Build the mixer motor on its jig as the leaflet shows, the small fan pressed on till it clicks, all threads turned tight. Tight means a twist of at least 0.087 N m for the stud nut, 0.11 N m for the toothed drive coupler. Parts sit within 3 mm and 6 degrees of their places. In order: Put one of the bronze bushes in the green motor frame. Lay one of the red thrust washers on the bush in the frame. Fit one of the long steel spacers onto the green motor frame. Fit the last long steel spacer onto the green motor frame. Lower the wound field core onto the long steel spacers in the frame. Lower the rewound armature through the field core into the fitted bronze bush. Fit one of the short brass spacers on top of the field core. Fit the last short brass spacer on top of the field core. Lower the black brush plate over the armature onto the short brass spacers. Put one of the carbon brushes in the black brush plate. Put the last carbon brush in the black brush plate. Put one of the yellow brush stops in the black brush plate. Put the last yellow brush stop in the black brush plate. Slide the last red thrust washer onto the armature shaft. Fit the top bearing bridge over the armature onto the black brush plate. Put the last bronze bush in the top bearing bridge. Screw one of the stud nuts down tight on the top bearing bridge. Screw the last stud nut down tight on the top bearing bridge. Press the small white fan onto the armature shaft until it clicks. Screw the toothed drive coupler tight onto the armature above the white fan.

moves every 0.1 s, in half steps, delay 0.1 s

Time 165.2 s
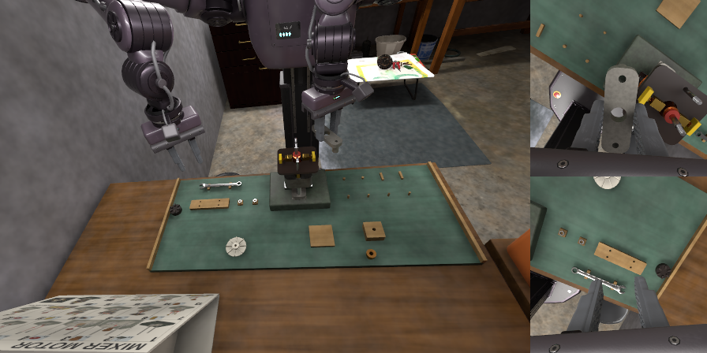C547 R444599359500600500412500452032e404512419 L521599375500600500406500466029e588505386

L428468487500558502500
L454494493500538502500
L482518498498516502500
L498518500498504502500
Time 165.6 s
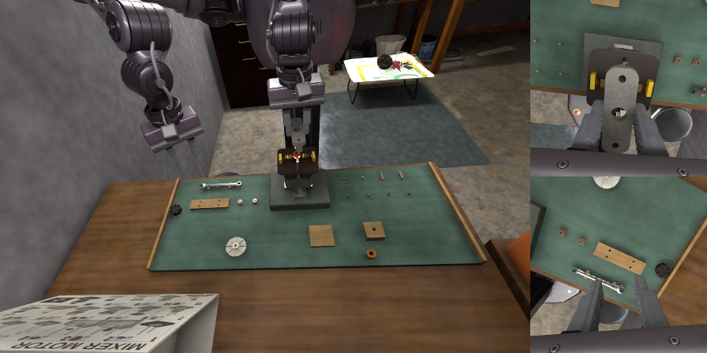C547 R444599359500600500412500452032e405512419 L507595372501600500400501502029e578504385

hold
L504500502500500500500
hold
L502500504
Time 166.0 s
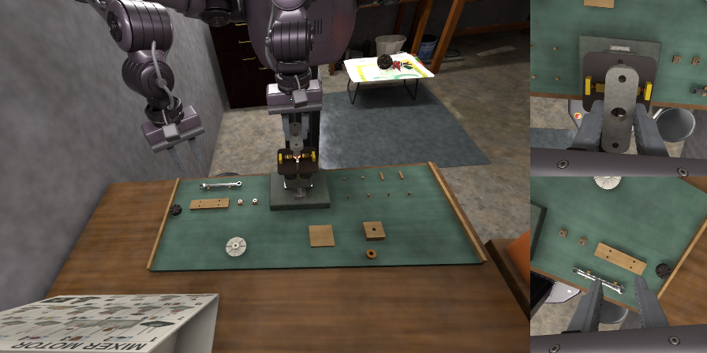C547 R444599359500600500412500452032e404512419 L507597372500600500400500503029e577504385

L502508504
L504516502
L504520502e490506496
L502520502
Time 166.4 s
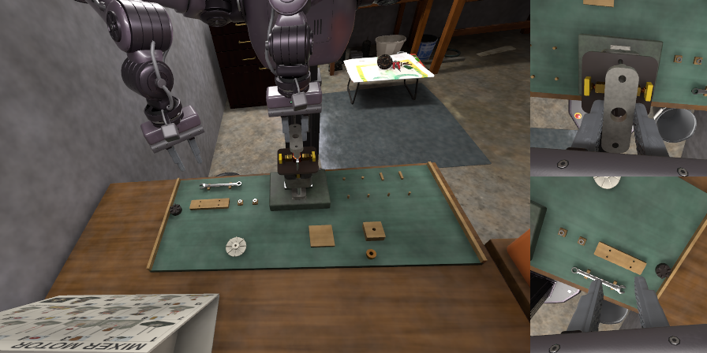C547 R444599359500600500412500452032e404512419 L507599372500600500400500503029e577505384

L500518502
L502514502
L502506502
hold
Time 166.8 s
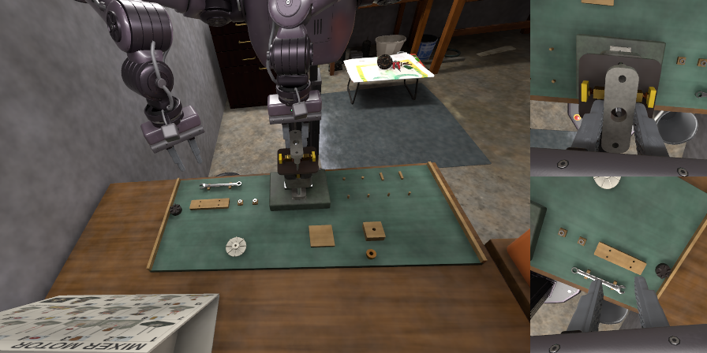C547 R444599359500600500412500452032e404512419 L507604372500600500400500503029e576507383

hold
hold
hold
L502516502
L502532502
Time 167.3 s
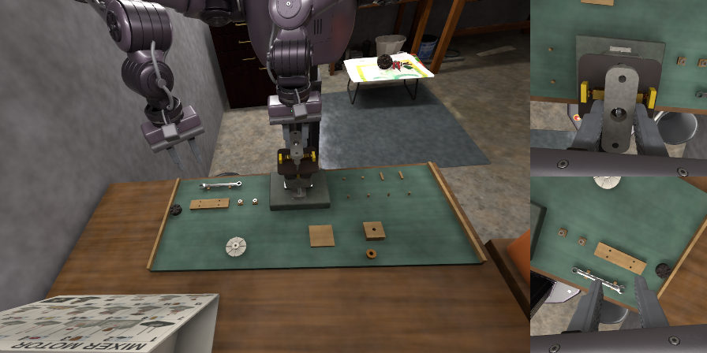C547 R444599359500600500412500452032e404512419 L507605372500600500400500503029e576507383

L502530502
L502520502
L502508504
hold
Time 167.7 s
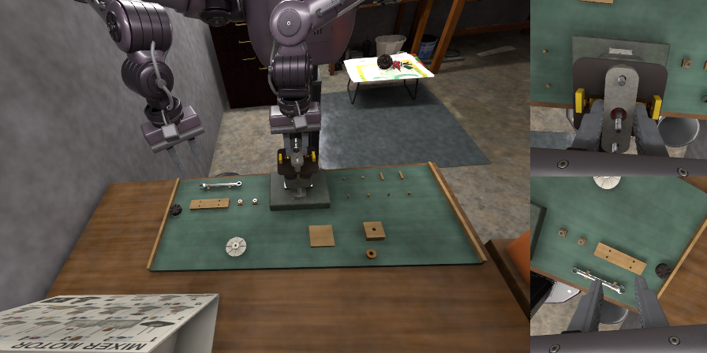C547 R444599359500600500412500452032e404512419 L507610372500600500400500503029e575510382

hold
hold
L502500502500500500510
L502500502500500500509
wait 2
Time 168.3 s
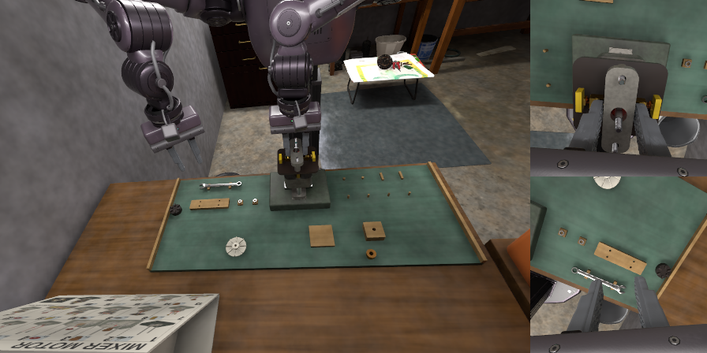C547 R444599359500600500412500452032e404512419 L507610372500600500400500503038e575510382

hold
hold
L502486502
L502462502
L506442498
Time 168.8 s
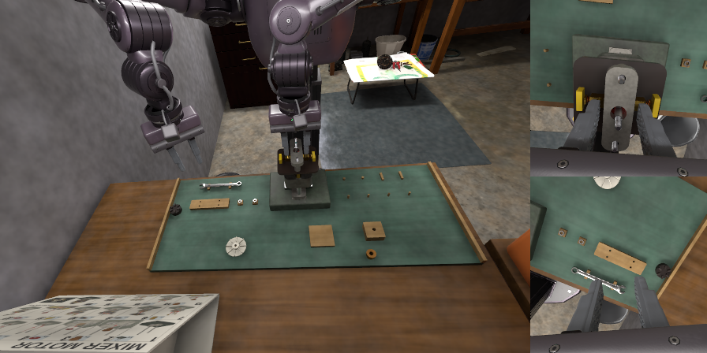C547 R444599359500600500412500452032e404512419 L507607372500600500400500503038e576508383

L514432490
L528438470
L547456441e524478516
L559484425e524490510
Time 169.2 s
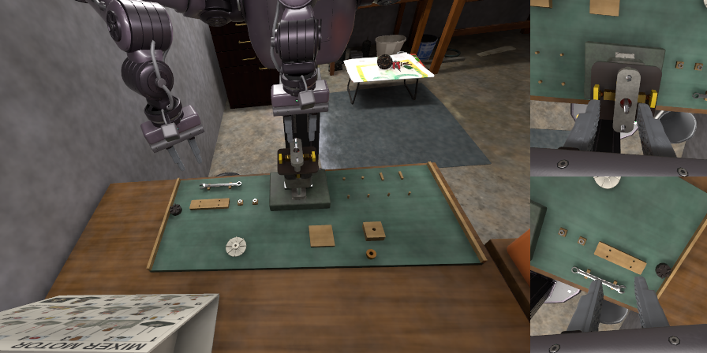C547 R444599360500600500412500452032e404512419 L513594365500600500400500503038e581502386

L559510423
L555536429500500500497
L549558437
L545570443
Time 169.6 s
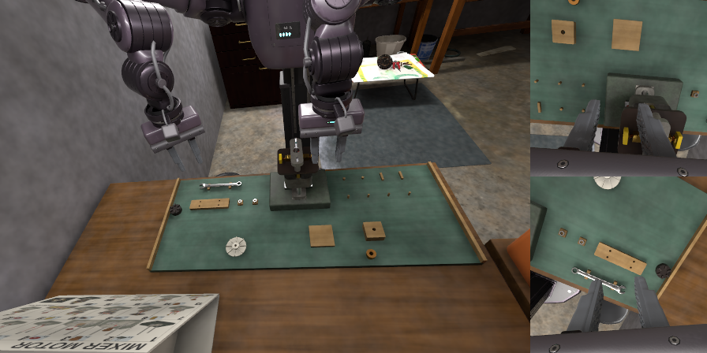C547 R444599359500600500412500452032e404512419 L523600350500600501400500503038e585504386

L545574445
L545574445
L545574445
L543574445e494562478
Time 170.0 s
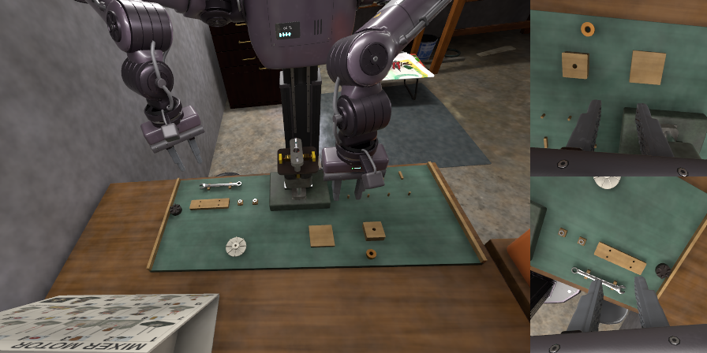C547 R444599359500600500412500452032e404512420 L533616336500600501400500503035e585514381

L543574445e496576478
L543570447e492572482
L539566450e486568486
L532558462e480566490
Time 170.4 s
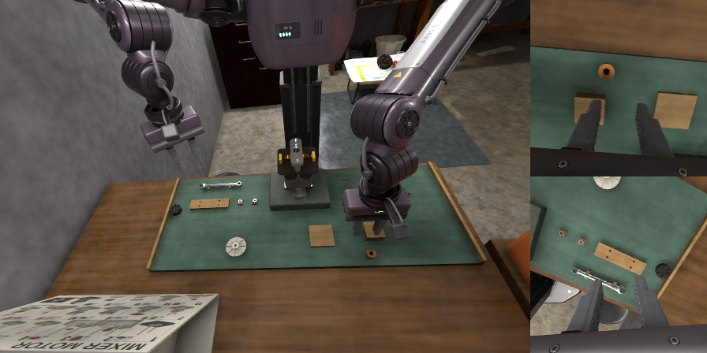C547 R444599359500600500412500452032e404512420 L542633324500600501400500503035e585528377

L518548480
L508528494
L504510500
hold
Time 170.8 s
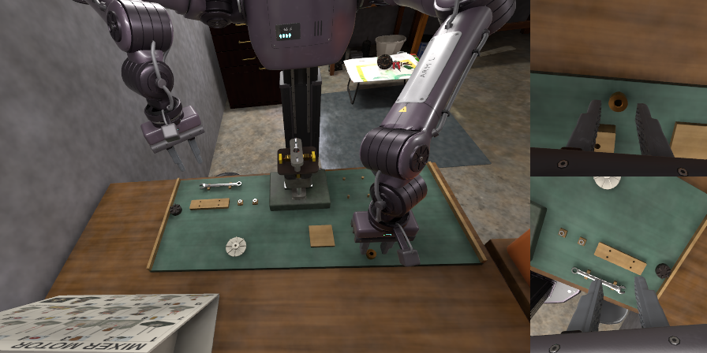C547 R444599359500600500412500452032e404512420 L545642319500600501400500503035e582538376

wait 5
L502498504
hold
hold
L502512504
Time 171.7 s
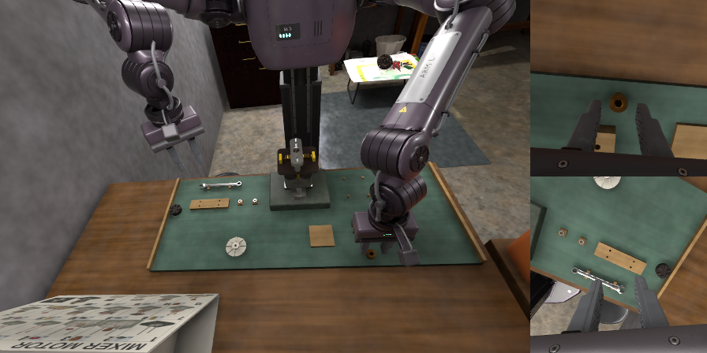C547 R444599359500600500412500452032e404512420 L545642319500600500400500503035e582538376

L502524504
L502526504498500500500
L502520504
hold
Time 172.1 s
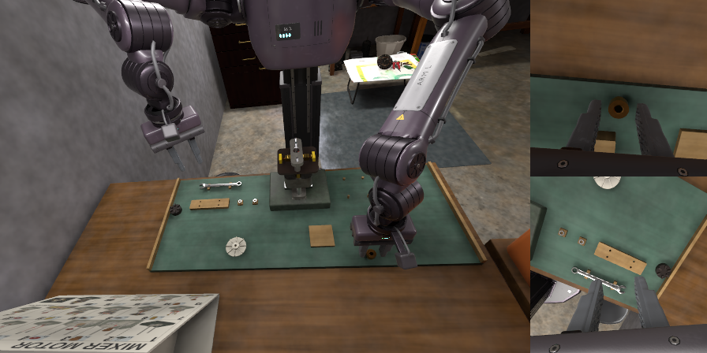C547 R444599359500600500412500452032e404512420 L545646319500600500400500503035e582541376

hold
L502498504500500500482
hold
L502500502
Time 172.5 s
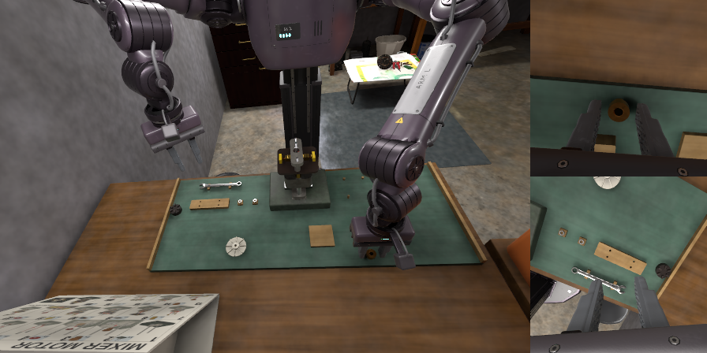C547 R444599359500600500412500452032e404512420 L545648319500600500400500503035e582541376

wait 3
L502498504500500500495
hold
hold
L498474508
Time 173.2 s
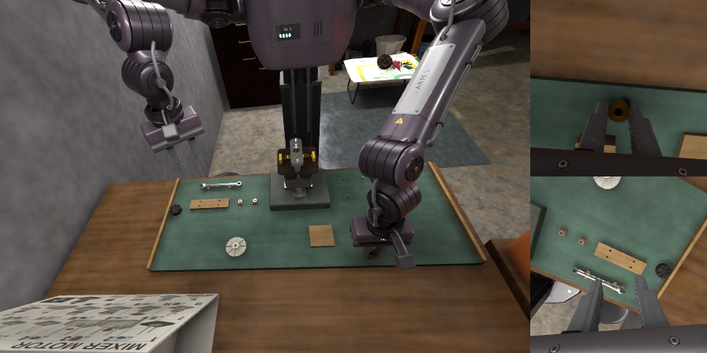C547 R444599359500600500412500452032e404512420 L545648319500600500400500503021e581541376

L492446514
L482424526
L474414540
L473410544
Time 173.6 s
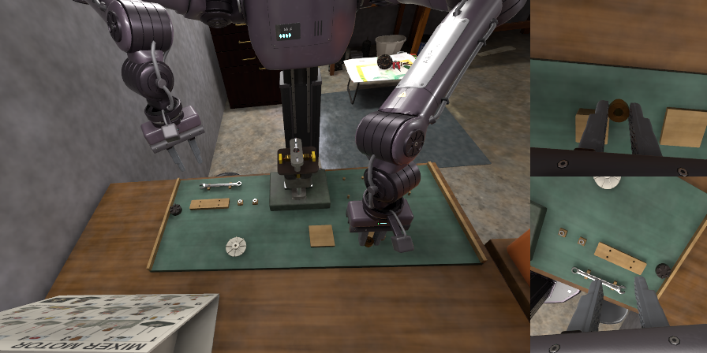C547 R444599359500600500412500452032e404512420 L541632325500600499400500503021e587532377

L471410546
L465414552e502452510
L461420558e500456510
L455430567e492452512
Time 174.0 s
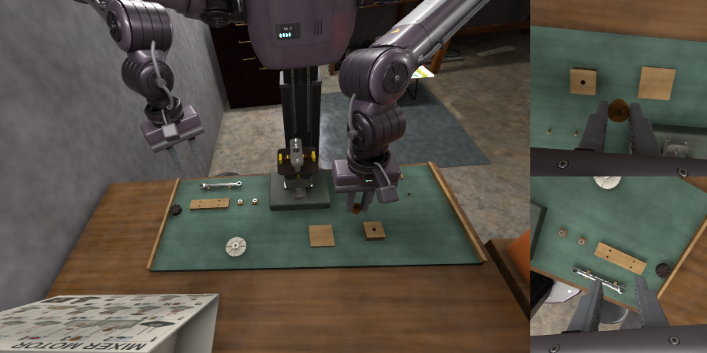C547 R444599359500600500412500452032e404512420 L533613336500600499400500503021e590520380

L451440571e484450514
L447448577e480458512
L445456579e476458512
L443462581e470464510
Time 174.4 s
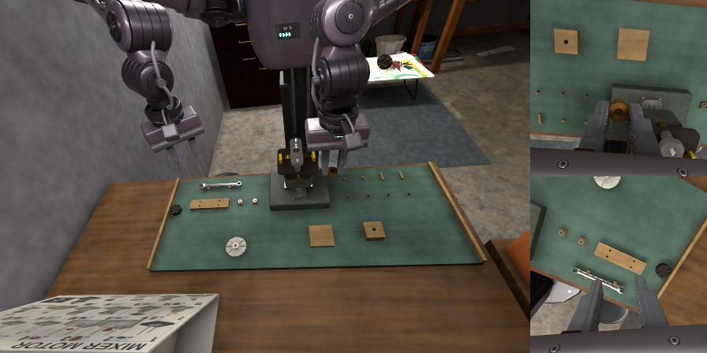C547 R444599359500600500412500452032e404512420 L522602352500600499400500503021e586509383

L445464581e470474508
L447466577e466466514
L453470571e464468514
L467490550e474488504
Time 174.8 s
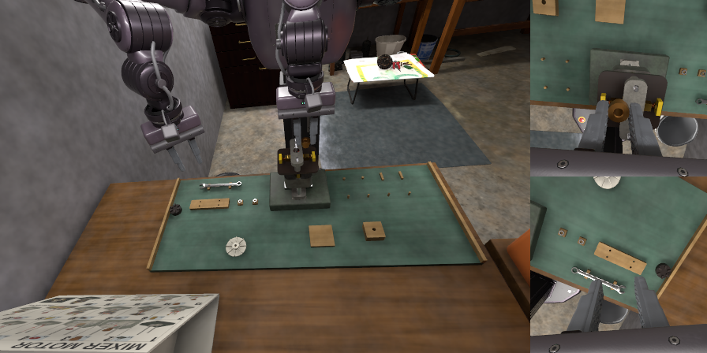C547 R444599359500600500412500452032e404512419 L510594369501600499400501503021e579502386

L484508528
L496510510502500502500
hold
hold
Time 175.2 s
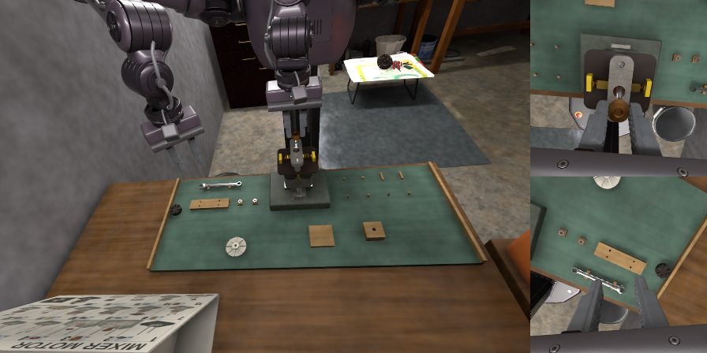C547 R444599359500600500412500452032e405512419 L507596373500600500400500503021e578503386

hold
L500510504
L500522502
L500526500
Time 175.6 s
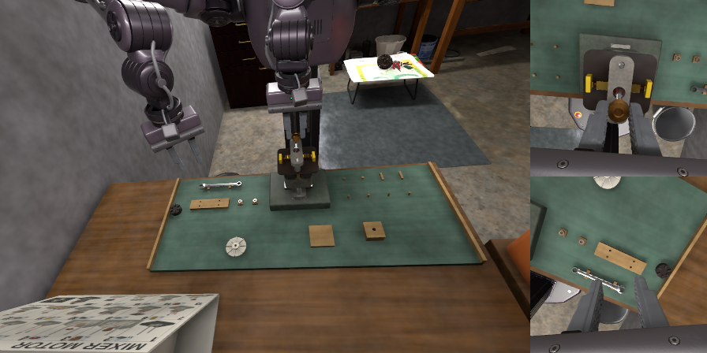C547 R444599359500600500412500452032e404512419 L507598373500600500400500503021e578503386

L502526500498500500500
L504524502
L502520504
L502510504
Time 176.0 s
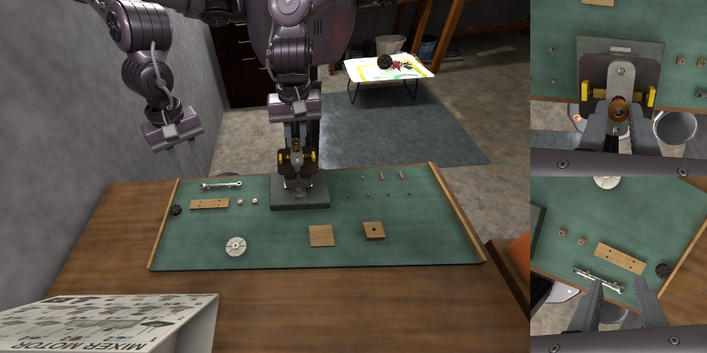C547 R444599359500600500412500452032e404512419 L507603373500600499400500503021e576506384

hold
L502498502
hold
L502500502
L502504502
L502510502
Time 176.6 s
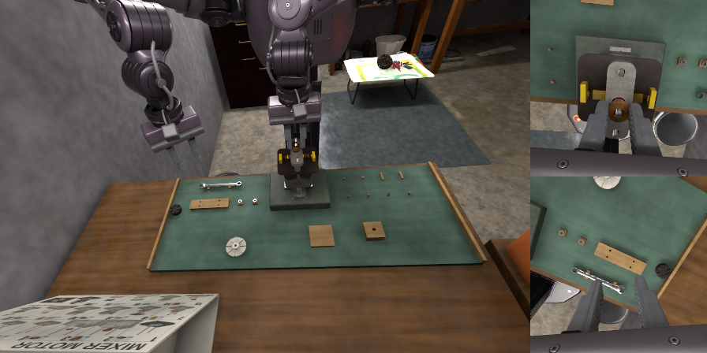C547 R444599359500600500412500452032e404512419 L507605373500600499400500503021e576507383

L502514502
L502512502
L502506502
hold
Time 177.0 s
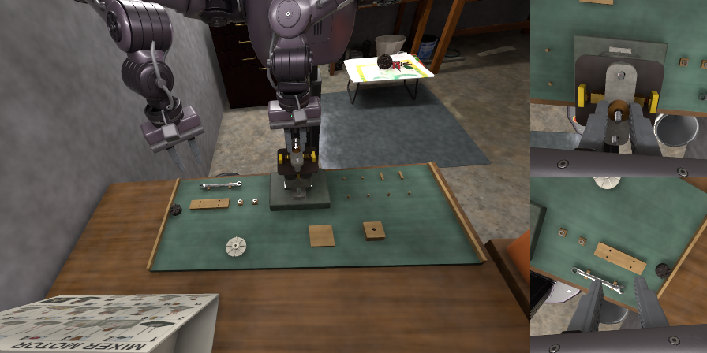C547 R444599359500600500412500452032e404512419 L507607373500600499400500503021e575509383

hold
hold
L502500502500500500510
L502500502500500500509
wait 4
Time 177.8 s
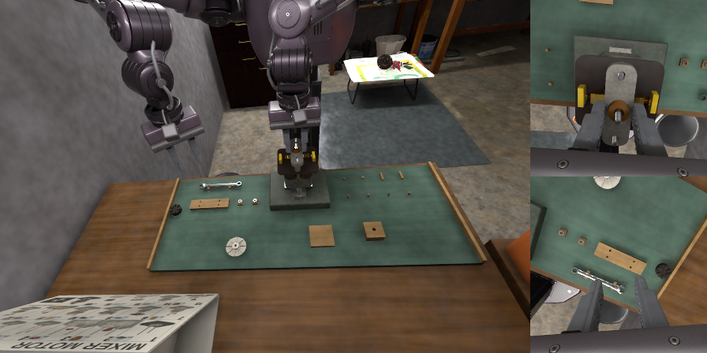C547 R444599359500600500412500452032e404512419 L507608373500600499400500503030e575509383

R504500504500500500492 L502496504
R512518506500494500500 L504476504
R520538510498486500500 L508454502
R530558514500478500500 L528450496
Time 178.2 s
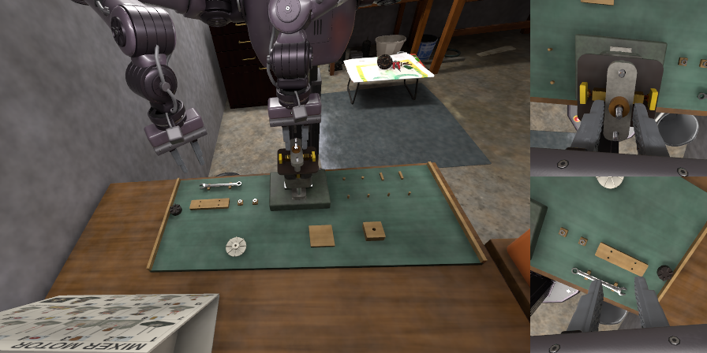C547 R446604360500600500415500448032e405513418 L507603373500600499400500503030e577506384

R536570516500472500500 L554458489e546474519
R540578516498470500500 L578472483
R542580517498470500500e514540464 L592484479
R540580518500470500500e514552462 L596488479
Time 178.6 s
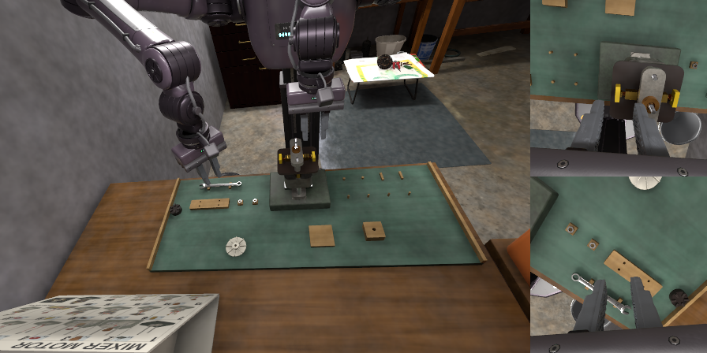C547 R454621363500600500428500430024e407520411 L523596368500600499400500503030e592502388

R538578516500470500500e516554464 L596488477
R534572516498472500500 L596492479
R530564516498476498500 L596496479
R520550510500484498500 L598502479
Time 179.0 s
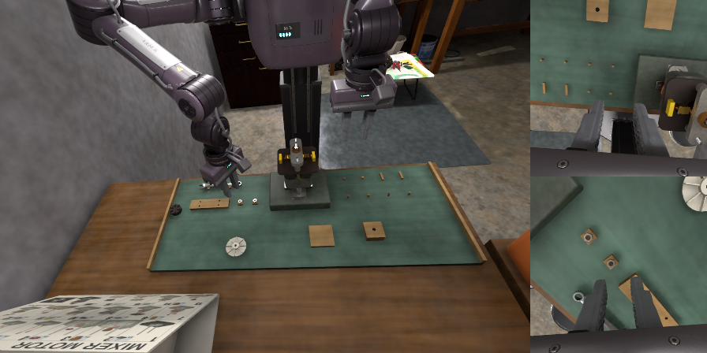C547 R462638366500600500445500416024e411530404 L544594362500600500400500503030e609503395

R510536506500492500500 L596508479e552510531
R502518502e506520492 L588514479
L578516481
L560514487
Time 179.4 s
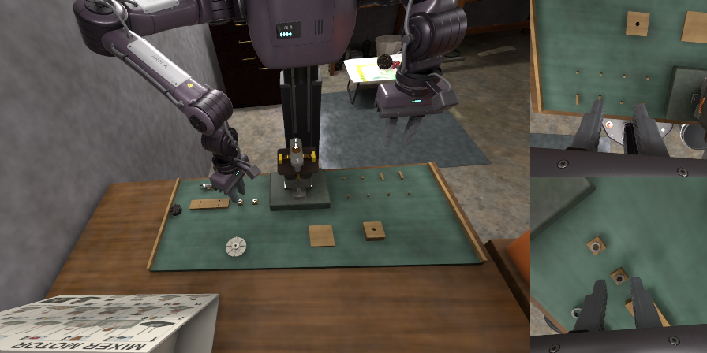C547 R464643366500600500448500415024e412533402 L562597357500600500400500503030e618505400

L542510493
L520506498500500500500
hold
L498498502
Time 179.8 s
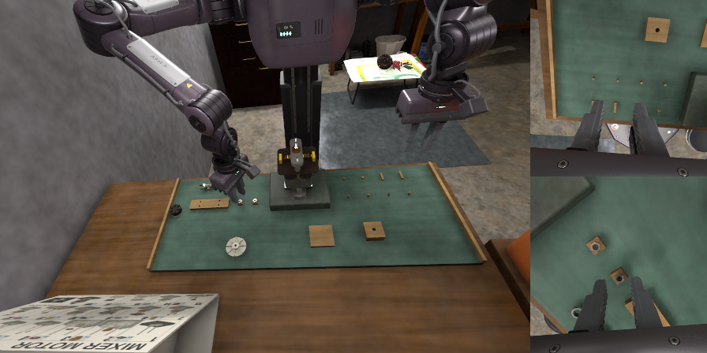C547 R463643366500600500448500415024e412533402 L570599355500600500400500503030e623508403

hold
hold
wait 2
L498498502
hold
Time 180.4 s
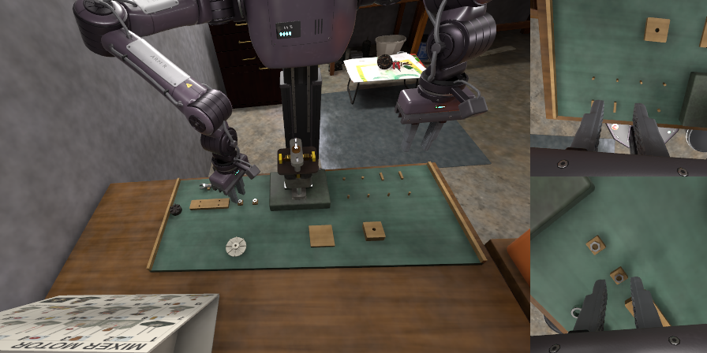C547 R463643366500600500448500415024e412533402 L569599355500600500400500503030e623508403

hold
L500500502
hold
R502506502
R502518502500502500500e502528496
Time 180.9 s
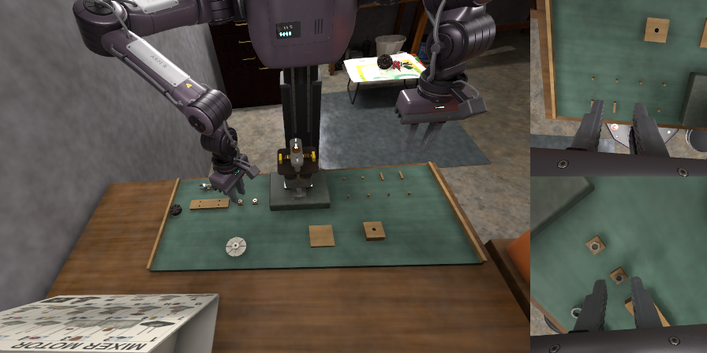C547 R463643366500600500448500415024e412533402 L569599355500600500400500503030e623508403

R500524500e498534498
R498522502
R500514502
hold
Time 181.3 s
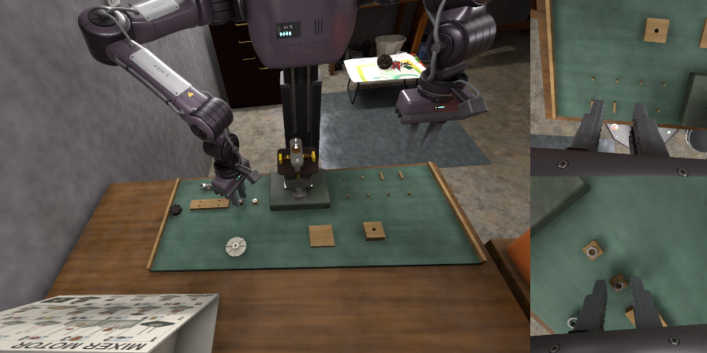C547 R463647366500600500447500415024e412538402 L569599355500600500400500503030e623507403

R500500502
R500498502498500500483
hold
hold
